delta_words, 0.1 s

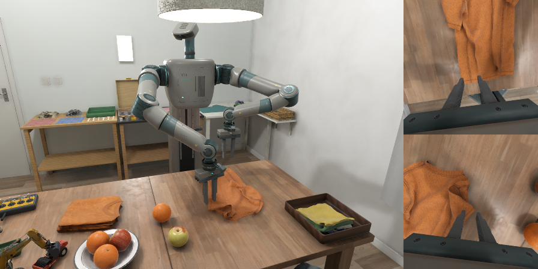R 40 656 1004, 3 100 3, -87 4 -50, 32. L 159 590 1369, 0 100 -1, -96 0 -29, 40. Base. Camera 712, 0 32 95, 100 0 0

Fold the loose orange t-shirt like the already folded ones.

R down 24 near 1 ccw 2 tipright 1 L right 0
